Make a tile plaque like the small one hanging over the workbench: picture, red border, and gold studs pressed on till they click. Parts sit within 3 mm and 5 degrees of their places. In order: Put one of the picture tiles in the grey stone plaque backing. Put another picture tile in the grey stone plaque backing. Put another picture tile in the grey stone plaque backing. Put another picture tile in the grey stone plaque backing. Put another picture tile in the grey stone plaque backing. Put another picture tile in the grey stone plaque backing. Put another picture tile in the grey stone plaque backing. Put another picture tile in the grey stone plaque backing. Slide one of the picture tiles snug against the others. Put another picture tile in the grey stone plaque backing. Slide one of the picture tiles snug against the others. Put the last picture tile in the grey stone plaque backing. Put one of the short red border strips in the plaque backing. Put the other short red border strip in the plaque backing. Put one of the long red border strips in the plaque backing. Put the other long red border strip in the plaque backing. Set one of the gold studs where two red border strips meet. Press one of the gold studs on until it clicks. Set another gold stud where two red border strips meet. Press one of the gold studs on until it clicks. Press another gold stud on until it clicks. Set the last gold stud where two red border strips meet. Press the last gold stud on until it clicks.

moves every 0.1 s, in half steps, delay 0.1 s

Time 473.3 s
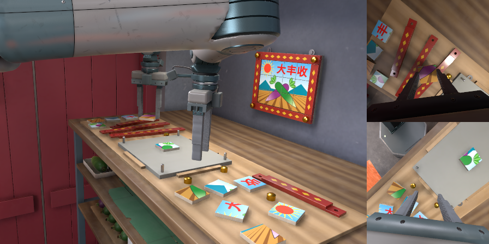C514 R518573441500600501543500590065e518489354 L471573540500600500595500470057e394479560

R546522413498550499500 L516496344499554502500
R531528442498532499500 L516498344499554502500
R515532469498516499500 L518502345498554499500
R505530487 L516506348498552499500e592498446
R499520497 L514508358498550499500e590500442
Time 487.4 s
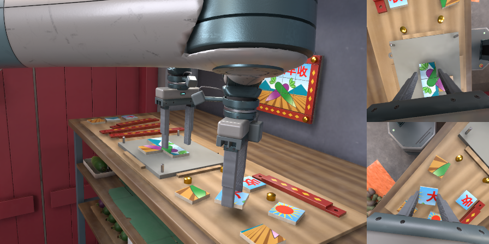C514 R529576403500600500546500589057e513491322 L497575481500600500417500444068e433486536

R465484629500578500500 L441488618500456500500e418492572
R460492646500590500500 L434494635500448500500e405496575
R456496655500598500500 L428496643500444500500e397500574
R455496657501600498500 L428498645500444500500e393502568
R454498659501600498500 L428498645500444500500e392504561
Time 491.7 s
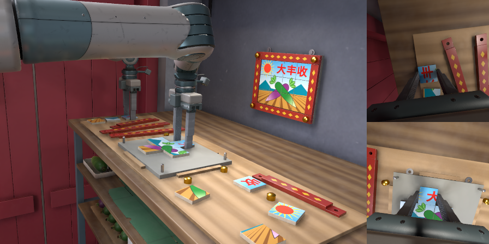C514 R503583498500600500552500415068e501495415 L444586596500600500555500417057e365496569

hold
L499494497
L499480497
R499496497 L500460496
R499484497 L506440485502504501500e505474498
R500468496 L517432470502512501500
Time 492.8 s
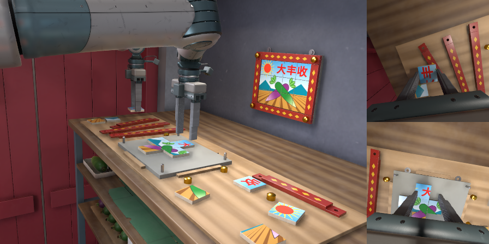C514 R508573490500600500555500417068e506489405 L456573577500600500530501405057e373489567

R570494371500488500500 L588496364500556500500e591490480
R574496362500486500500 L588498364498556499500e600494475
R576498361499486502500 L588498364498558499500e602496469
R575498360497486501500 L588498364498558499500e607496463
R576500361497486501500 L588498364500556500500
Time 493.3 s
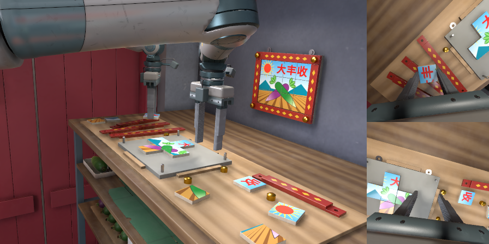C514 R524572460500600500564500423068e516487377 L476573547500600500486500401057e394487561

R576498361498486499500 L587496365500556500500
R576498361500486500500e511502381 L587498365500556500500e612504441
R575498360500486500500 L587496365499558497500e612504435
R575498360500486500500 L588498364499556497500e614504425
R575502360500486500500 L588500364499556497500
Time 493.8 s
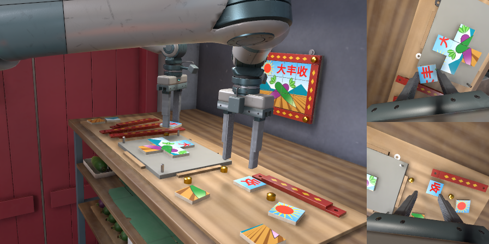C514 R542572429500600501572500430068e518487348 L496573517500600500445500417057e419486548

R575506364498486499500 L587504367500556500500
R568512375498488499500 L580510378500552500500
R559516390498490499500 L569512393501546498500e586522415
R543522418500492500500 L551510422499534497500e560514434
R527526446500494500500 L531508448499522497500
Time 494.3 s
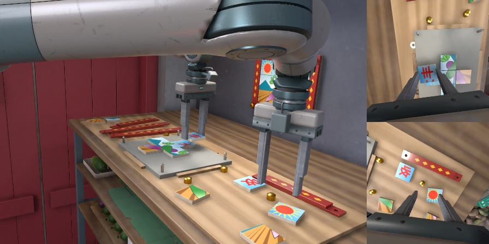C514 R555575404500600500578501437068e516490331 L513575492499600501419500442057e437490532

R513530475 L513504475
R504528491
R498518499
R497508501 L497498501
L497498501500502500500
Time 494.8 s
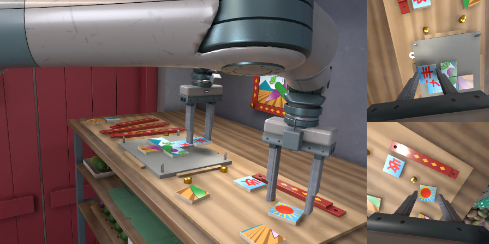C514 R558581399499600500579501438068e515494327 L516576488500600500415500447057e441491527

hold
hold
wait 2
R497496503
R496496505 L496498505
hold
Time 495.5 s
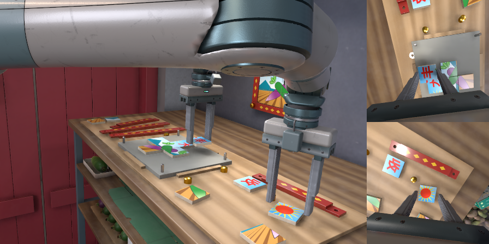C514 R558581399500600500579501438068e515494328 L516576488500600500415500448057e441491527

hold
L496498500
hold
hold
L498512499500498500500
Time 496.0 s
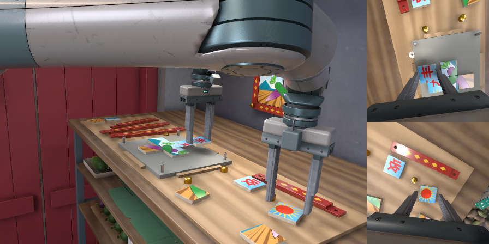C514 R558581399500600500579501438068e515494328 L515576488500600500415500448057e441491527

L498526499
L498534499500498500500
L497528501
L494518504
L493510506
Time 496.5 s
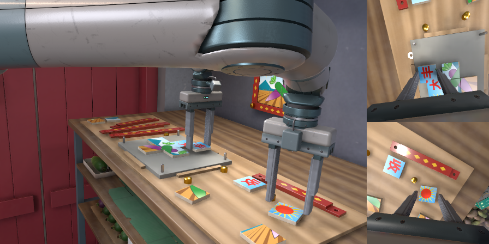C514 R558581399500600500579501438068e515494328 L515582488500600500415500447057e442495527

hold
L497500501500500500510
L497500501500500500505
hold
L497498501
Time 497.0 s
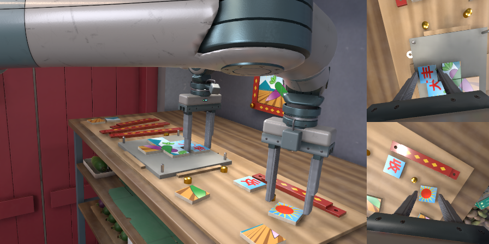C514 R558581399500600500579501438068e515494328 L515583488500600500415500447062e442495527

R497498501
R496508500
R496518500 L498496499499500502500
R496522498 L496492500489500515500
R498518499 L493490497482500527500
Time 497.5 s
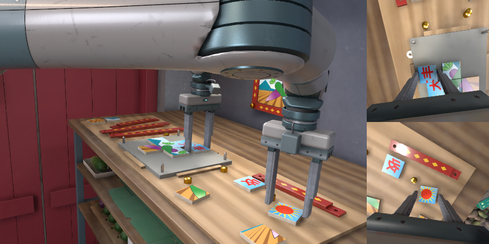C514 R558584399500600500579501438068e515495328 L515582488497600499415497447062e442496527

L485490494483500525500
R497504501498500499482 L479494487
L477496488
L478496491
L485498494e500496500
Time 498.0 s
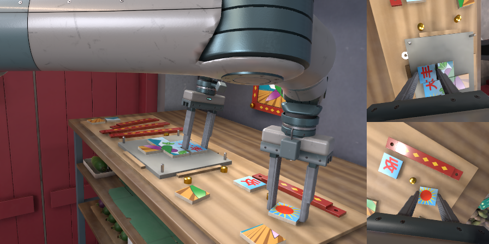C514 R558586399500600500579500438057e515496329 L511581486486599491416483448062e444498525

R497494501 L491498496
R498480499 L494498498
R497462503500500500490 L496496500
R490440513501492498500 L497486501
R481430529500480500500 L498474504
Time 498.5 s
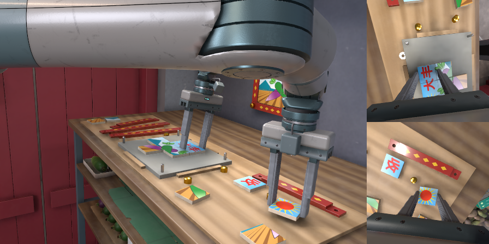C514 R558581400500600500579500439057e515493328 L511581486486599491416483448062e443497525

R464442559500460500500e506468542 L490462513502500496500
R448462587500440500500 L478456527506500492500
R432482615500422500500 L454462552508502486500e444462561
R424490633500410500500 L432470578510502481503e419460583
R418496641500404500500 L411484601510504482500e399470596
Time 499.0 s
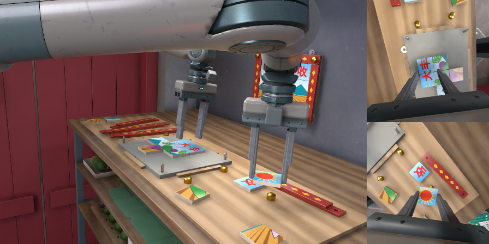C514 R547573420500600500598500483057e517488341 L505573494494600496415492448065e434489535

R415498644500402500500 L399492616508504486500e382484600
R415498644500402500500 L392496622505504493500e376496593
R416498642502402501500 L389498623503504497500e374502583
R417498641502402501500 L391498623500504500500e374506573
R417496641502400501500 L391498623500506500500e374506562
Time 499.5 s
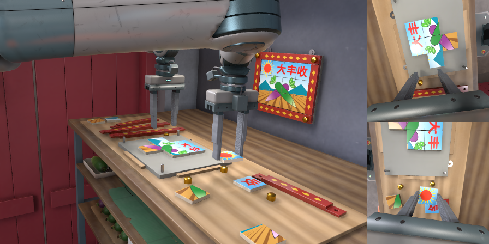C514 R530573449500600499587500549057e518489363 L484572518501600500413501450065e412487553

R418498641500400500500 L391498623e373510553
R418498641500400500500 L391498623501504503500e370512545
R418498641503402499500 L391496623501504503500e374512536
R417498639503402499500 L391496623501506503500e380516527
R417500639503402499500 L392498622e383516520
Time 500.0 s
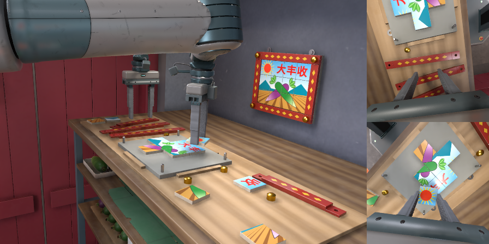C514 R511573485500600499520501598057e509492400 L458572550500600500411500454065e375489567

R418504637502402501500 L392498622502504501500e386516513
R426508627502408501500 L392502622502504501500e393516507
R435510612503420499500 L394504622502504501500e403522503
R452510582503440499500 L400510612502504501500e416522499
R469508552503460499500 L414516596e436516497
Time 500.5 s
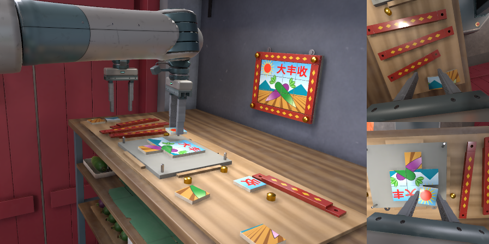C514 R495575512499600499455500590057e491498427 L434573578500600500410500457065e350493569

R485502524501480498500 L435522570502502501500e456514497
L459526546502502501500
L480530522
L491530507
L497520501
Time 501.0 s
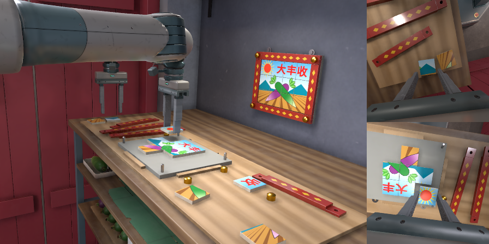C514 R493576516500600499448500585057e488499431 L425580588500600500409500458065e344496568

hold
hold
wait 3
R500498496 L500496496
R501498492 L501496492
hold
